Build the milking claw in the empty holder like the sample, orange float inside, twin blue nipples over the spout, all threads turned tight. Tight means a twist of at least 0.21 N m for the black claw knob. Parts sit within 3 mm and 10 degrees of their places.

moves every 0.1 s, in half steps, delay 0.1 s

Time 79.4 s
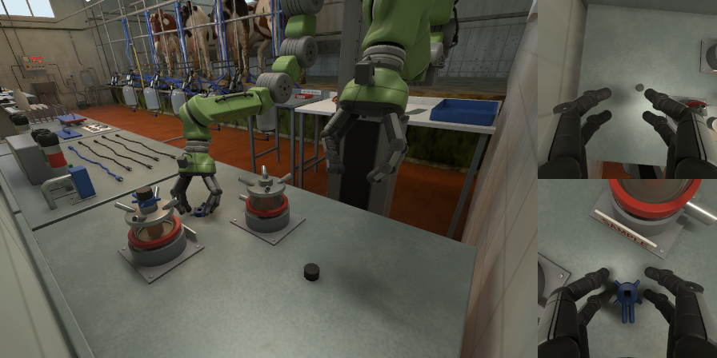C526 R448589392494591460401499513048t518468646i518532646m482531647r482468647e504524474 L532542341476591467420500560046t519531647i518470647m482469646r482531646e591508420

Rm500484496r500516496
Rm500484495r500516495
Rm500484494r500516494
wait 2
Rm500485495r500515495
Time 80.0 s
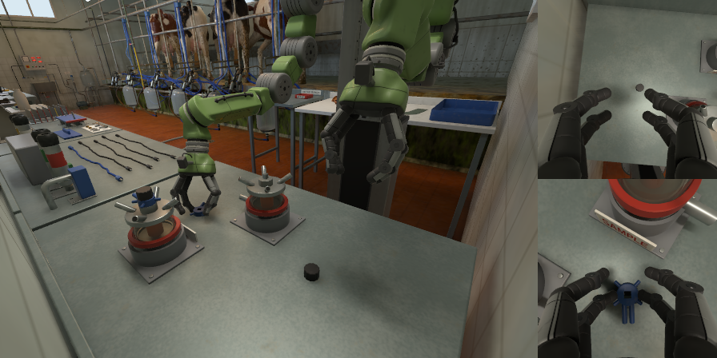C526 R448589392494591460401499513048t518468646i518532646m482522645r482478645e504524474 L532542341476591467420500560046t519531647i518470647m482469646r482531646e591508420

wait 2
R502476501
R504452501500498500500
R514426498500492500500
R528412496500484500500
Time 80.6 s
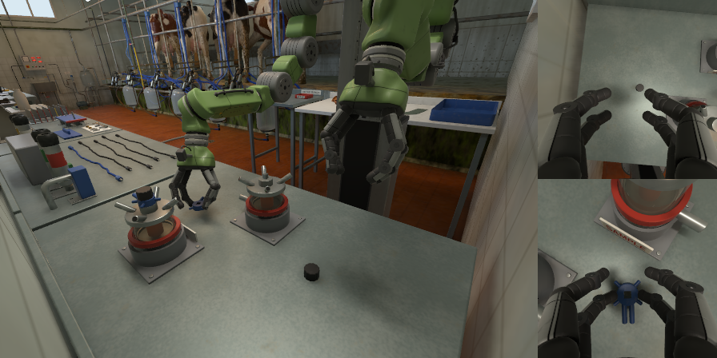C526 R449581392495591460401499511048t518468646i518532646m482522645r482478645e504522475 L532542341476591467420500560046t519531647i518470647m482469646r482531646e591508420

R545406491500472500500
R559410488499462498500
R567420485499456498500
R573432486500454500500
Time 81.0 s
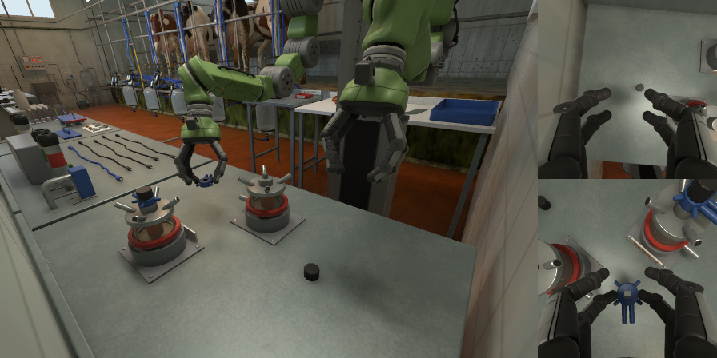C526 R460562390505591459401499487048t518468646i518532646m482522645r482478645e506518474 L532542341476591467420500560046t519531647i518470647m482469646r482531646e591508420

R575440485502454499500
R577448485501452498500
R575454485499452498500
R575458485499452498500
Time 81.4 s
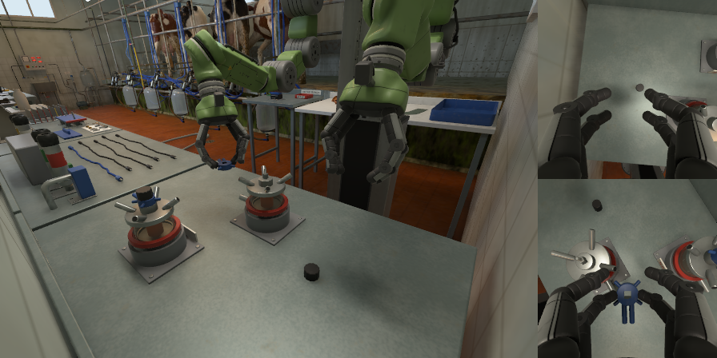C526 R476551386517591463411499455048t518468646i518532646m482522645r482478645e508514471 L532542341476591467420500560046t519531647i518470647m482469646r482531646e591508420

R575464485501452498500
R575470485501452498500
R573484486500454500500e508490475
R567500485500460500500e510500476 Le497502497
